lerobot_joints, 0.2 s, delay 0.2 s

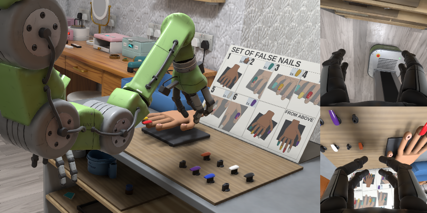R joints -15 14 48 71 127 135 54, 627 -56 892, 43 8 -90, -1 100 9, 24, tips 19 -20 147, 18 20 147, -18 20 147, -18 -20 147. L joints 2 -43 56 95 127 140 -139, 340 207 683, -1 0 -100, 11 -99 0, 126, tips 18 74 147, 18 -74 147, -18 -74 147, -18 74 147. Torso joints 567. Base. Camera -178 -838 1246, 63 72 -29, 77 -64 7
{"right_j1.pos": -15.4, "right_j2.pos": 13.5, "right_j3.pos": 48.0, "right_j4.pos": 70.7, "right_j5.pos": 127.2, "right_j6.pos": 135.4, "right_j7.pos": 54.3, "right_grip.pos": 19, "right_thumb_x.pos": 18.9, "right_thumb_y.pos": -20.3, "right_thumb_z.pos": 147.0, "right_index_x.pos": 18.4, "right_index_y.pos": 20.2, "right_index_z.pos": 146.9, "right_middle_x.pos": -18.4, "right_middle_y.pos": 19.8, "right_middle_z.pos": 146.7, "right_ring_x.pos": -18.4, "right_ring_y.pos": -19.8, "right_ring_z.pos": 146.6, "left_j1.pos": 2.2, "left_j2.pos": -42.5, "left_j3.pos": 55.8, "left_j4.pos": 94.9, "left_j5.pos": 126.6, "left_j6.pos": 139.5, "left_j7.pos": -139.4, "left_grip.pos": 100, "left_thumb_x.pos": 18.4, "left_thumb_y.pos": 73.9, "left_thumb_z.pos": 146.6, "left_index_x.pos": 18.4, "left_index_y.pos": -74.1, "left_index_z.pos": 146.5, "left_middle_x.pos": -18.4, "left_middle_y.pos": -74.1, "left_middle_z.pos": 146.5, "left_ring_x.pos": -18.4, "left_ring_y.pos": 74.0, "left_ring_z.pos": 146.6, "t1.pos": 567.2, "forward.pos": 0.0, "left.pos": 0.0, "turn_left.pos": 0.0}

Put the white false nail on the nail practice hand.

{"right_j1.pos": -6.0, "right_j2.pos": 13.9, "right_j3.pos": 44.6, "right_j4.pos": 70.2, "right_j5.pos": 132.0, "right_j6.pos": 130.1, "right_j7.pos": 48.6, "right_grip.pos": 20, "right_thumb_x.pos": 18.8, "right_thumb_y.pos": -20.1, "right_thumb_z.pos": 147.0, "right_index_x.pos": 18.4, "right_index_y.pos": 20.3, "right_index_z.pos": 146.8, "right_middle_x.pos": -18.4, "right_middle_y.pos": 19.9, "right_middle_z.pos": 146.6, "right_ring_x.pos": -18.4, "right_ring_y.pos": -19.9, "right_ring_z.pos": 146.5, "left_j1.pos": 2.2, "left_j2.pos": -42.5, "left_j3.pos": 55.8, "left_j4.pos": 94.9, "left_j5.pos": 126.6, "left_j6.pos": 139.5, "left_j7.pos": -139.4, "left_grip.pos": 100, "left_thumb_x.pos": 18.4, "left_thumb_y.pos": 74.0, "left_thumb_z.pos": 146.6, "left_index_x.pos": 18.4, "left_index_y.pos": -74.1, "left_index_z.pos": 146.5, "left_middle_x.pos": -18.4, "left_middle_y.pos": -74.1, "left_middle_z.pos": 146.5, "left_ring_x.pos": -18.4, "left_ring_y.pos": 74.1, "left_ring_z.pos": 146.5, "t1.pos": 567.2, "forward.pos": -0.1, "left.pos": 0.1, "turn_left.pos": 0.0}
